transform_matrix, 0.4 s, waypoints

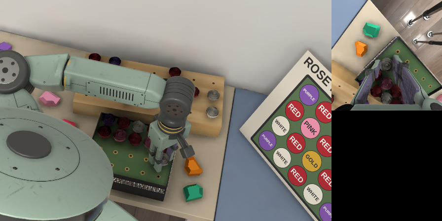R 557 -31 95, 0 0 -100, -92 40 0, 31. Base. Camera -137 -300 1261, 56 23 -79, 54 -83 13
matrix: -0.396 -0.918 -0.005 0.557 -0.918 0.396 -0.001 -0.031 0.003 0.004 -1.000 0.095; gripper: 0.031
base: 0.000 0.000 0.000

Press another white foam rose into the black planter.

matrix: -0.396 -0.918 0.003 0.558 -0.918 0.396 -0.005 -0.031 0.003 -0.005 -1.000 0.094; gripper: 0.042
